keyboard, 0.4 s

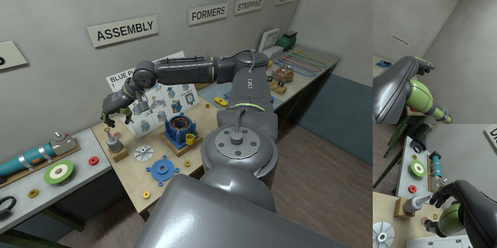R -244 418 422, -15 98 14, -96 -11 -27, 33, tips 15 22 124, 24 70 125, 6 71 125, -10 40 66, -21 39 60. L -516 15 -209, -75 16 64, 66 29 69, 96, tips 15 12 123, 21 -106 124, 4 -106 125, -13 -107 122, -28 -104 102. Base. Head -65 45. Camera 1427, 0 71 70, 100 0 0

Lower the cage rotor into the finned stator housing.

R> a43 f7 s13 k8 e5 l7 x20 thumb 1 10 -2 index -1 -5 -1 middle 0 -6 -1 ring 0 0 -2 little 1 1 -2 L> a2 f1
